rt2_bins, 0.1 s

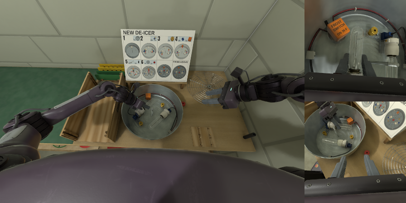R 412 -241 250, 32 56 -76, 87 -50 0, 43. L 471 52 43, 15 -57 -81, -66 -67 35, 30. Base. Camera 123 0 686, 51 2 -86, 3 -100 0

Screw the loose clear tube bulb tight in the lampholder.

0 128 128 128 128 128 128 156 128 128 128 128 128 128 159 128 128 128
